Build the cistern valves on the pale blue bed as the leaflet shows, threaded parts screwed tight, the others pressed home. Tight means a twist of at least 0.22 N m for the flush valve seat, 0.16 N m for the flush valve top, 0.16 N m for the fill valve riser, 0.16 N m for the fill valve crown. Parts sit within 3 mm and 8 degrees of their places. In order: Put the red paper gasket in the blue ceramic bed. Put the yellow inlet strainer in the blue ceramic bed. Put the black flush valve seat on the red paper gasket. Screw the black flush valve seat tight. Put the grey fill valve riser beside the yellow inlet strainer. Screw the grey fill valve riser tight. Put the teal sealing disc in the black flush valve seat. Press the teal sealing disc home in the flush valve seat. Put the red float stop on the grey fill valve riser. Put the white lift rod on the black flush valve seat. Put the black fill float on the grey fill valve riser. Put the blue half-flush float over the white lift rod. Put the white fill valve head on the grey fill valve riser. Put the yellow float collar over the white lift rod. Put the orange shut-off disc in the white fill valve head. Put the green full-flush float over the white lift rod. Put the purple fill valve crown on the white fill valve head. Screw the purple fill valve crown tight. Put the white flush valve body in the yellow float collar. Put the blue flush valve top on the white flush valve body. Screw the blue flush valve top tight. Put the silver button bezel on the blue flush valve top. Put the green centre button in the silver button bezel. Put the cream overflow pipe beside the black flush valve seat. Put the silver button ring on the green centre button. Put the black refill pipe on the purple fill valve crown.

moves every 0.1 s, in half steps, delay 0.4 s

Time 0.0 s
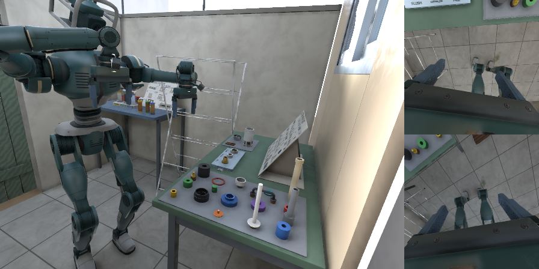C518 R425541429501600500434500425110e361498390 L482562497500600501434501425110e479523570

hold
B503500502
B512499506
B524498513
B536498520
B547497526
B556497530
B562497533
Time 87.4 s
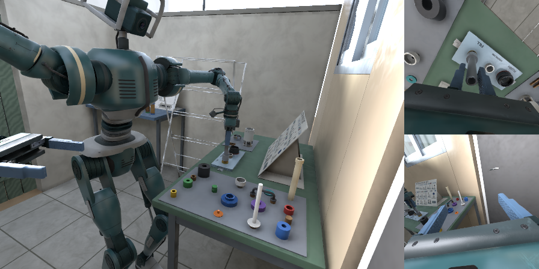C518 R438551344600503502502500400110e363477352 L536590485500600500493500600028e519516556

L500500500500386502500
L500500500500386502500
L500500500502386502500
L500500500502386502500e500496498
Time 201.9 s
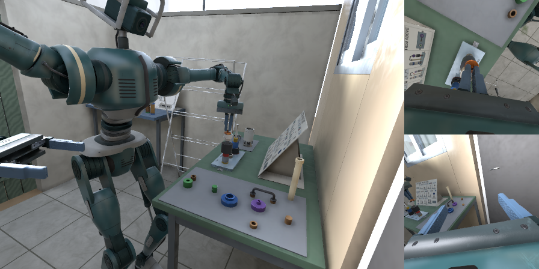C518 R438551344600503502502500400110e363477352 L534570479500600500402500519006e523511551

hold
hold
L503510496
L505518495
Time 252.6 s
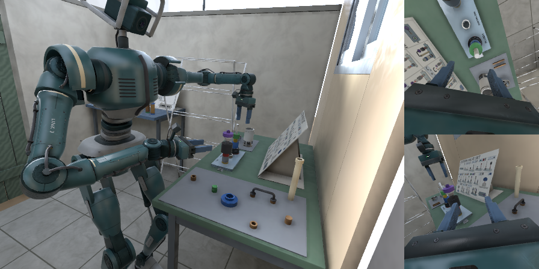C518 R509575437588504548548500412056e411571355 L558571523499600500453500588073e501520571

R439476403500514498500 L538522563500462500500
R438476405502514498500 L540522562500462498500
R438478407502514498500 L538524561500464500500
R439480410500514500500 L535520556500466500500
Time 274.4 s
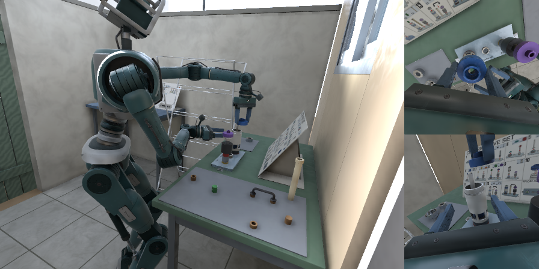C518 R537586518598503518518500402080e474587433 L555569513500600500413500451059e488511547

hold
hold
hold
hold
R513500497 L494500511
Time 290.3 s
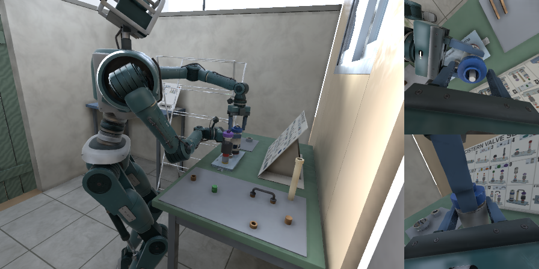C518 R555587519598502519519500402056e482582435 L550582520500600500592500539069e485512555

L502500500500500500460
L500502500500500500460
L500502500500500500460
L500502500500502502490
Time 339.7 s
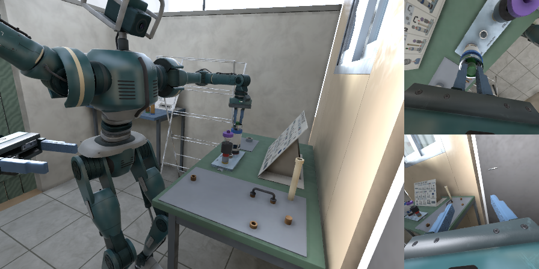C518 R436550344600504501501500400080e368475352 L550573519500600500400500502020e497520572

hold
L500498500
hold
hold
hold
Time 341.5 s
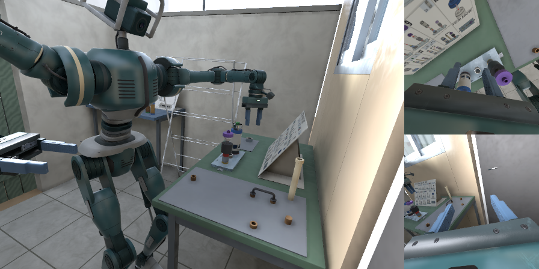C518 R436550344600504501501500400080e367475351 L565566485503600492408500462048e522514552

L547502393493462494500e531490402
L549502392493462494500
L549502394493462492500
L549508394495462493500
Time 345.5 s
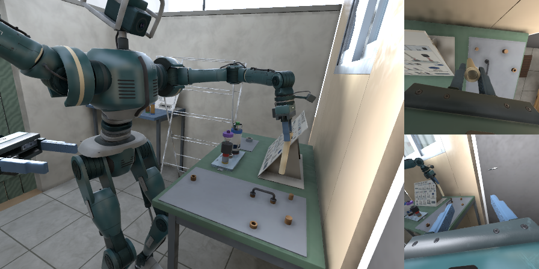C518 R436550344600504501501500400080e367475351 L585562437522596485443500418027e538509512

L445526585502538500500
L445528585500538500500
L445526587500538500500
L445526587502536500500
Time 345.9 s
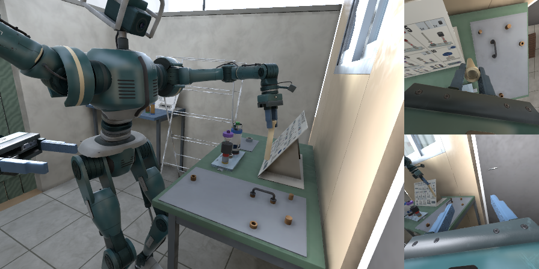C518 R436550344600504501501500400080e367475351 L574557454517596480424500435027e533510533

L445526585502536500500
L445526585500538500500
L447526587500538500500
L448526583502536500500
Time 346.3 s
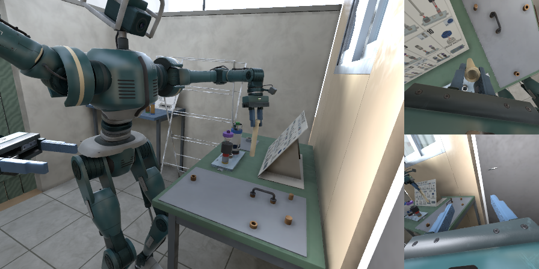C518 R436550344600504501501500400080e367475351 L562563472511596476409500458027e522515552

L454524572502530500500e430516540
L464522556500524500500e443518529
L481516531500514500500
L494510511
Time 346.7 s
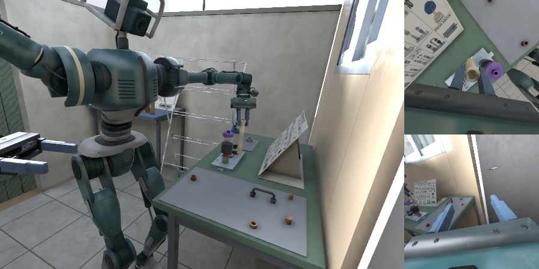C518 R436550344600504501501500400080e367475351 L551568490505596474401500484027e506518567

hold
hold
hold
L502508500502500500500
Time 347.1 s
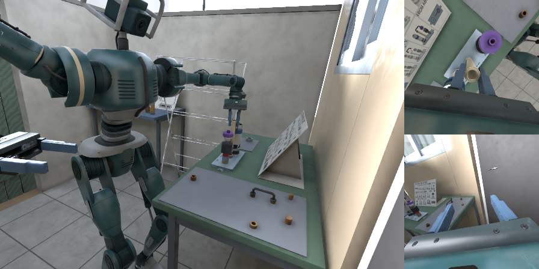C518 R436550344600504501501500400080e367475352 L543573502500596474400500501027e495521574

L504514499506500501500
L504516499
L502514500
L500512502
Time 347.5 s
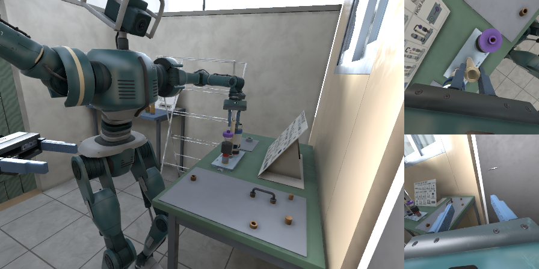C518 R436550344600504501501500400080e367475352 L543573502500597474400500501027e495521574

L500508500
L500506500
hold
hold
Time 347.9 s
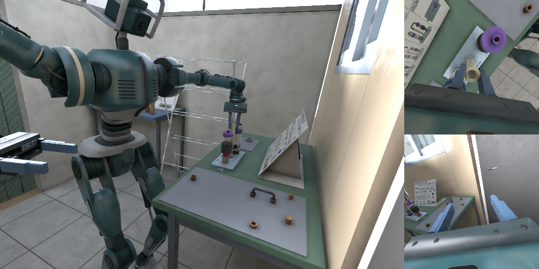C518 R436550344600504501501500400080e367475352 L543577502499597477400499502027e496520573

hold
L500508500
L500518500
L500520500
L500518500
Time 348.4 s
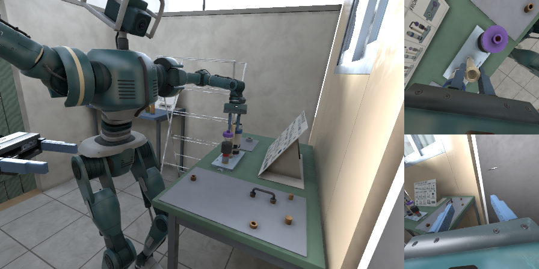C518 R436550344600504501501500400080e367475352 L543578502499597477400500501027e496520573

L500518500
L500522500
hold
hold
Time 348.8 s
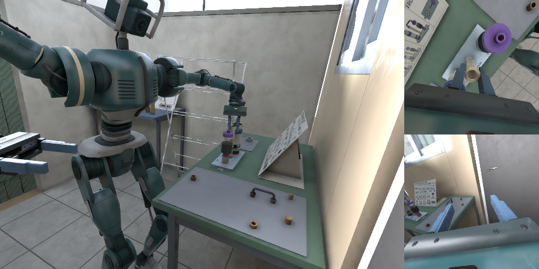C518 R436550344600504501501500400080e367475352 L543581502499597477400499501027e496520573

L500510502
L500500502
L500496502
L500494500
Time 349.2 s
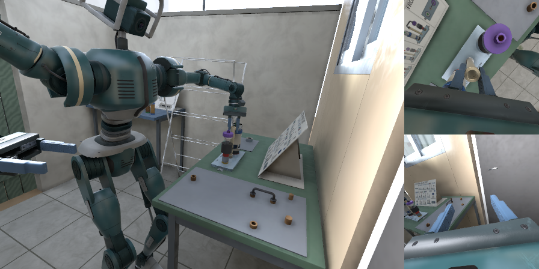C518 R436550344600503501501500400080e367475351 L543581502500597476400500501027e496520573

hold
hold
L500496500500500500513
L500498500
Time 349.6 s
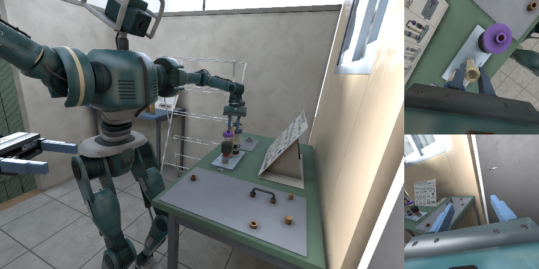C518 R436550344600504501501500400080e367475352 L543581502500597476400500501027e496520573

hold
hold
hold
hold
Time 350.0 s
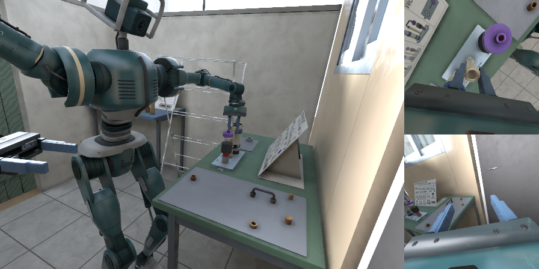C518 R436550344600504501501500400080e367475352 L543581502500597477400500501032e497520573

hold
L500474502
L503446505
L513430525502500500500
L526432552504498499526
L539454578506496499500e482510506
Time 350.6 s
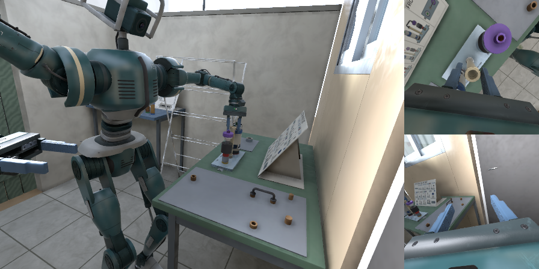C518 R436550344600504501501500400080e367475352 L543581502500597477400500501040e497520573

L548480592508494500500
L553504599510492500500
L552520601510492500500
L551540597510494500500
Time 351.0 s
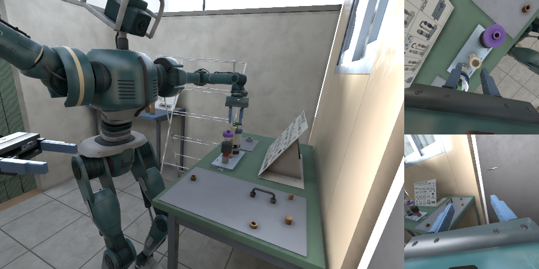C518 R436550344600504501501500400080e367475352 L546568507500598478400500501044e495520574

L548554590508494500500
L545564585508494500500
L546566583508494500500e512504492
L546568583508494500500
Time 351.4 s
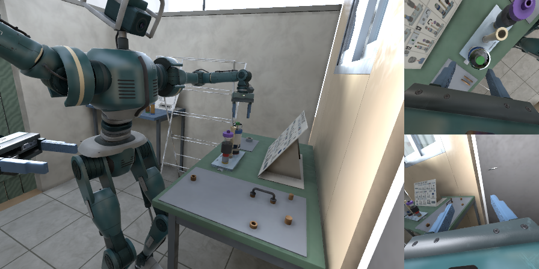C518 R436550344600504501501500400080e367475351 L556567527501599484400500496066e492521575

L546568583509494498500
L544570583508494500500
L544570583508494500500
L544570581508494500500
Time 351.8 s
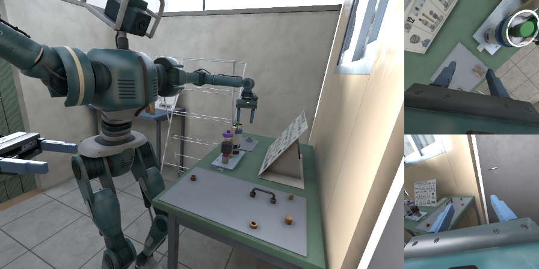C518 R436550344600504501501500400080e367475351 L565579546500599489400499492066e494520574

L544568581508496500500
L539558569508496500500
L529546555506496499500
L516526530504498499500
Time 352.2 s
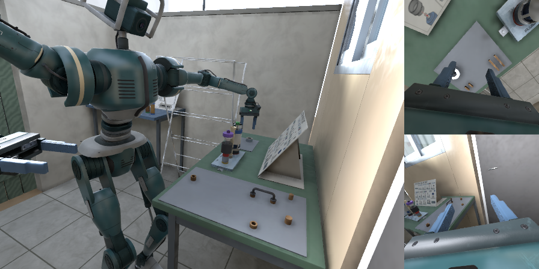C518 R436550344600504501501500400080e367475351 L574593563500600494401499488066e501520570

L506510511
hold
hold
hold
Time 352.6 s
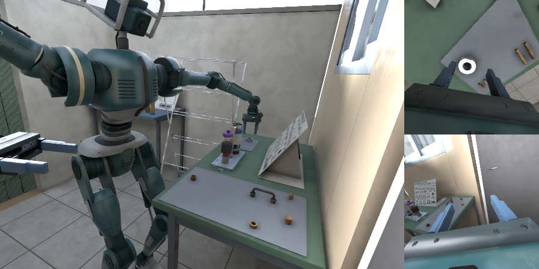C518 R436550344600504501501500400080e367475351 L581604578499600499401499485066e514521560

hold
L502518500
L504534503
L502538502
L500528502500500500460
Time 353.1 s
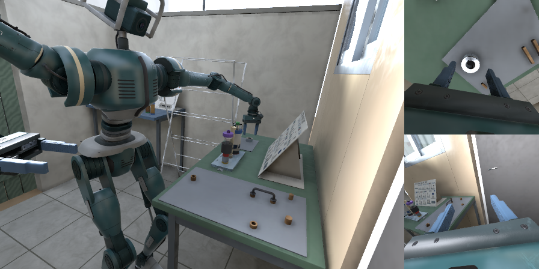C518 R436550344600504501501500400080e367475351 L582606579500600500401500484066e516522559

L500516502500500500460
L500508500500500500460
L500504500500500500460
L500502500500500500460
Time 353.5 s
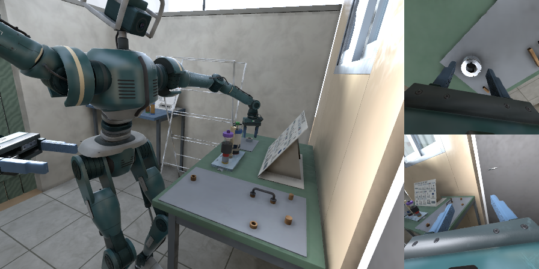C518 R436550344600504501501500400080e367475351 L582611579500600500401500485066e518525556

L500502500500500500490
L500502500500500500490
L500502500500500500490
hold
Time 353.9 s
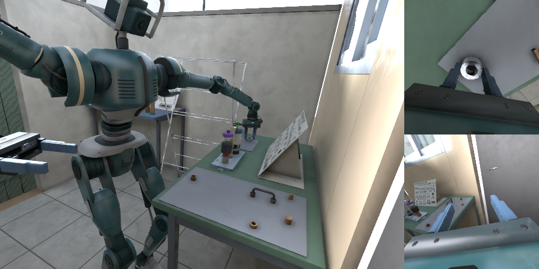C518 R436550344600504501501500400080e367475351 L582613580500600500401500485045e519526555

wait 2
L497482493
L493460486
L482440468
L470432447
L465430433
L461430431
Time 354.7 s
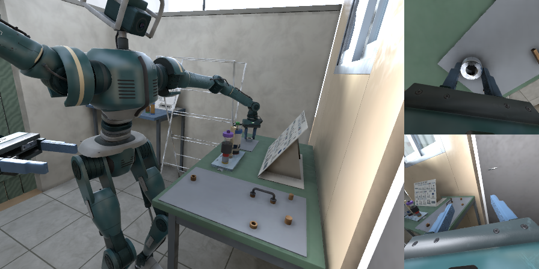C518 R436550344600504501501500400080e367475351 L582612579500600500401500485044e518525556

L460432428e451504530
L460434428e459510522
L460434428
L458436428
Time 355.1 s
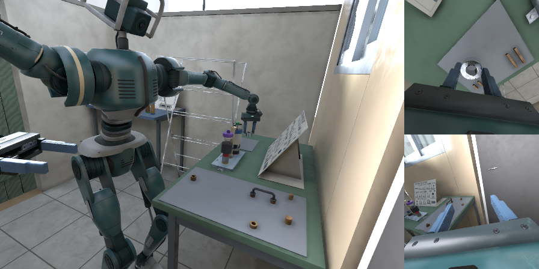C518 R436550344600504501501500400080e367475351 L577599569500600500401500484044e506520567

L458436428
L458436426500502502500
L458436426
L458438426
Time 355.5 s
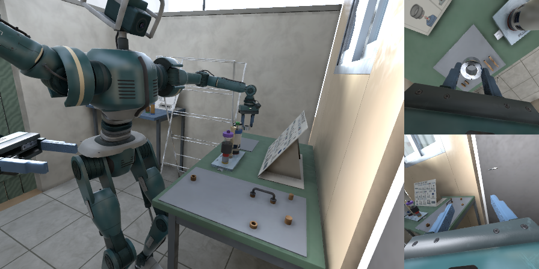C518 R436550344600504501501500400080e367475352 L569585554501600500401501484044e497521573

L457446421499500504500
L455460421
L460480430
L468496446
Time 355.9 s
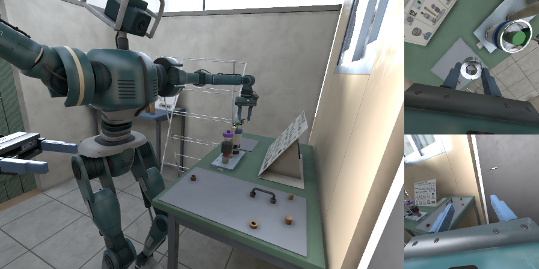C518 R436550344600504501501500400080e367475351 L561571539501600500401501484044e494521574

L484504468
L495506487
L498506498
hold
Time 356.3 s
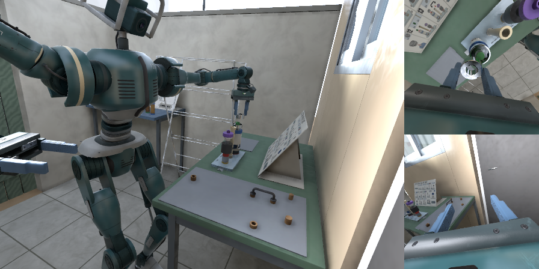C518 R436550344600504501501500400080e367475351 L553563524501600500401501484044e497520572

hold
hold
L500504498502500500500
L500510498504500503500
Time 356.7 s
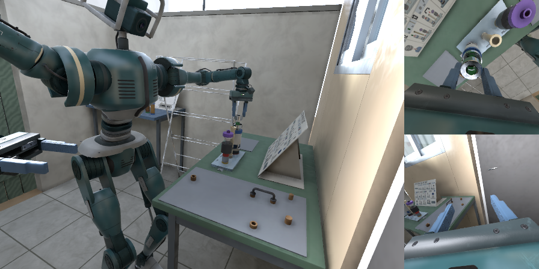C518 R436550344600504501501500400080e367475351 L551563520500600500401500484044e498520572

L500514498
L500512500
L500512500
L500512500
L500512500
